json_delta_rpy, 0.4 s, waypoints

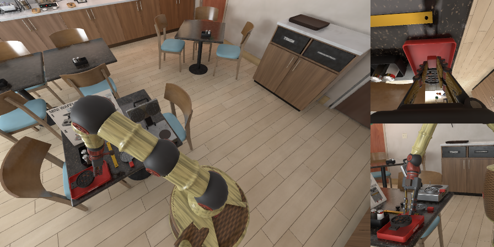R 622 340 830, 8 40 -91, -98 22 1, 25. Camera 31 144 1732, 41 -42 -81, -71 -70 1

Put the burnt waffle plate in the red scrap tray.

{"arm": {"position": {"x": 5.9, "y": -1.4, "z": -34.2}, "rotation": {"roll": 0.2, "pitch": -0.2, "yaw": 0.8}, "grip": 0.12}}
